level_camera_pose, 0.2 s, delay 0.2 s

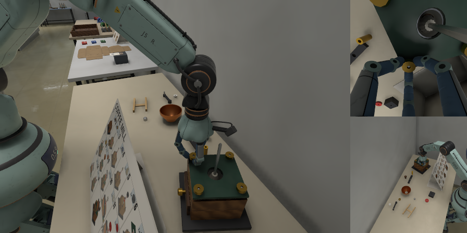R 51 401 368, 0 100 0, -73 0 -69, 19, tips 0 -17 146, 15 9 146, -15 9 146. Base. Camera 1303, 0 57 82, 100 1 0
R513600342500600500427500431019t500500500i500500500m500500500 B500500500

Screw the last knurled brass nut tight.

R513600342500600500403500474024t500497500i503502500m497502500
